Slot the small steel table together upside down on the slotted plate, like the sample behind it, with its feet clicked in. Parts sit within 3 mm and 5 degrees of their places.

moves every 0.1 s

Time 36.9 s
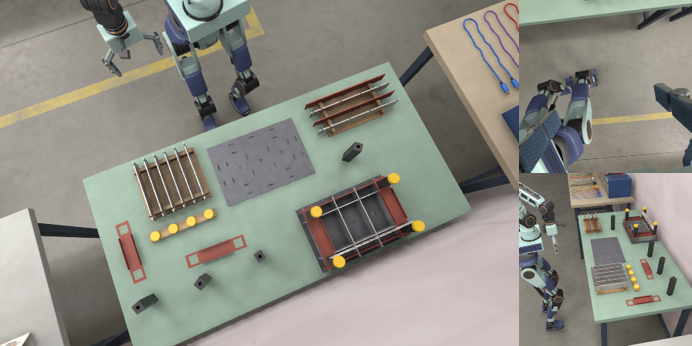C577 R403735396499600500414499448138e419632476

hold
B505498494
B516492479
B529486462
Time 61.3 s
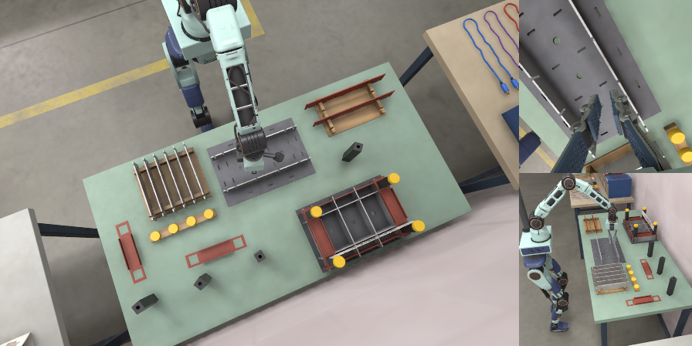C577 R492775318501600499502499400018e473652387

R443493510501534500500
R444496511501534500500
R443499511501534501500
R442501511501534501500
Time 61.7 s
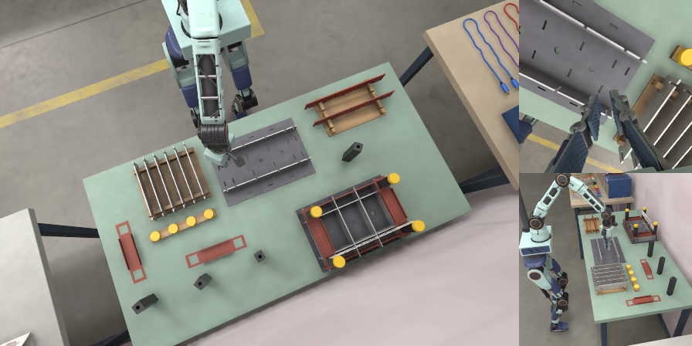C577 R467773324501600499452500412018e467646392

R443503510501534501500
R445504510501533500500
R450505510500530500500
R460505508500524501500
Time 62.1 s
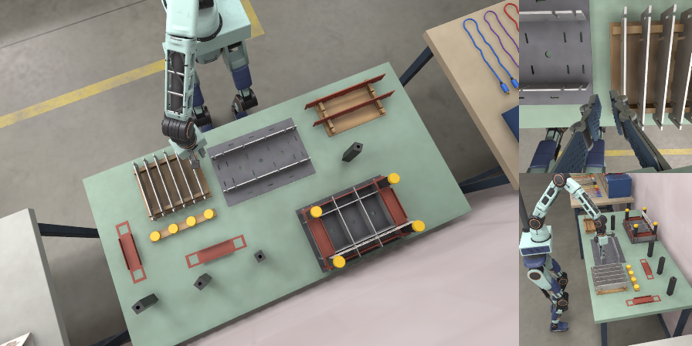C577 R443774328501600499415500447018e460645392

R472504505501517501500
R484504503501510500500
R493502501
hold
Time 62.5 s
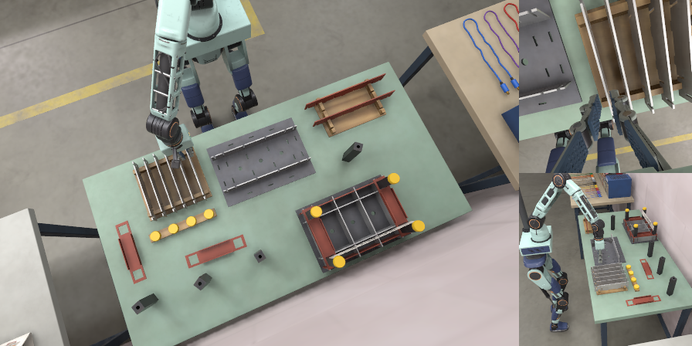C577 R435776330501600500407501462018e457645390

hold
R504505491
R508512481
R511522475
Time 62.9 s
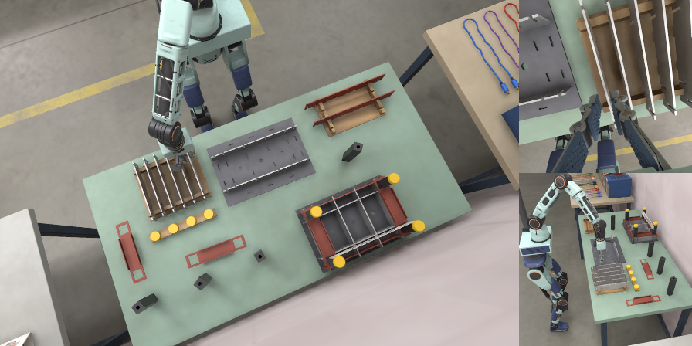C577 R436778326501600500408501462018e458648387

R511529474
R506530484
R502525494e504516487
R500514500e504508494
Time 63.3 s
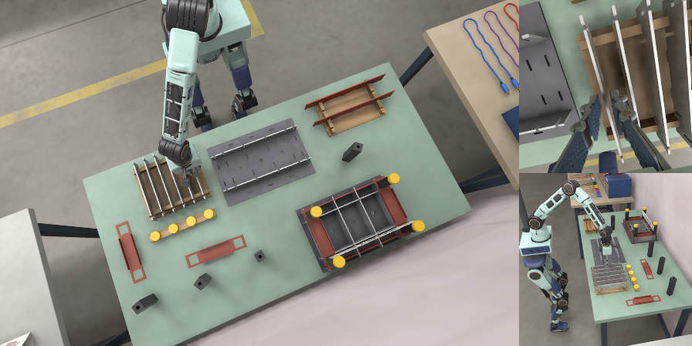C577 R439791319500600501408501462018e460658378

Re501501499
hold
R500500500500500501482
hold
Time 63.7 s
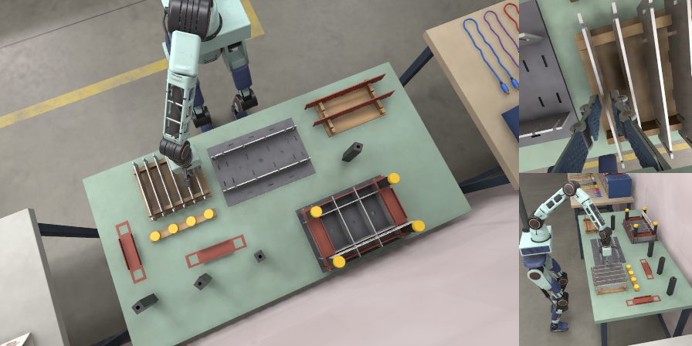C577 R439792319500600500408500462017e461659377

R500500500500500500500
hold
hold
hold
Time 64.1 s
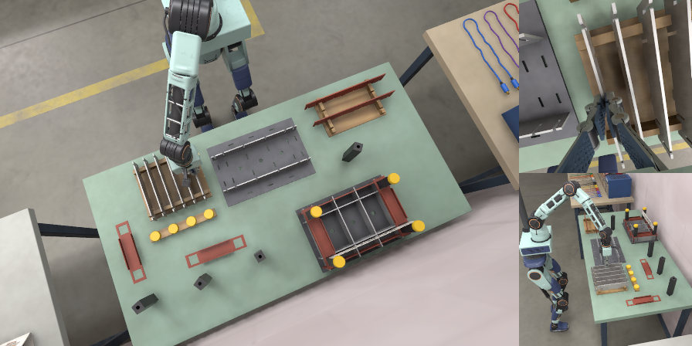C577 R439792319500600500408500462003e461659377

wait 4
R500500501
hold
hold
hold
R500492500
R500482500
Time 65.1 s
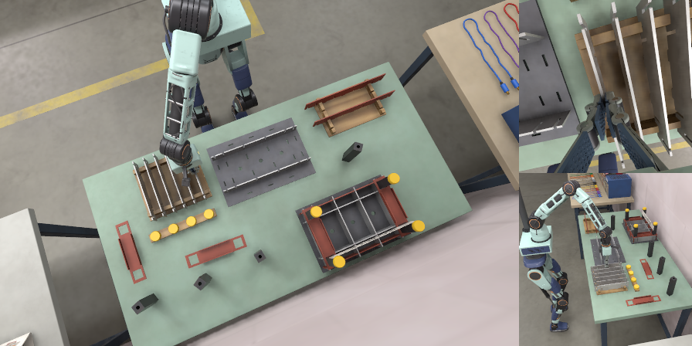C577 R439790319500600500408500462003e461658378

R501467499
R503458499
R510458499
R520466498500501500500
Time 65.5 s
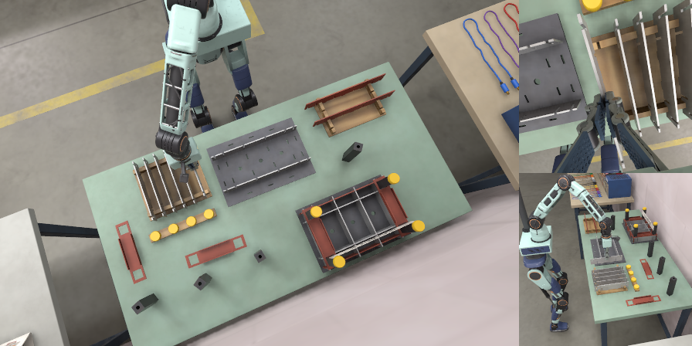C577 R443773319500600500408500462003e462650385

R531480497
R539495496500501500500
R542508496
R538516496500501500500
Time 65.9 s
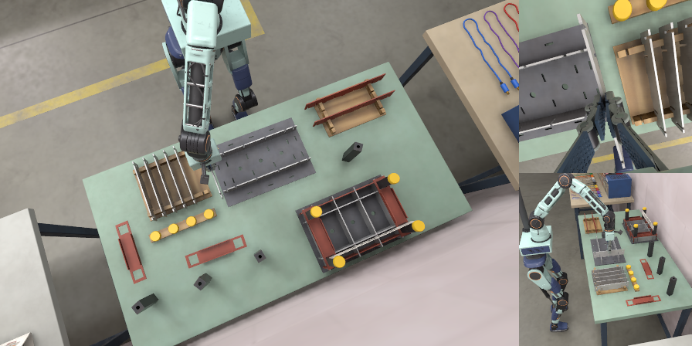C577 R459773317499600500407499463003e469650388

R525518497
R513516499
R503508500
hold
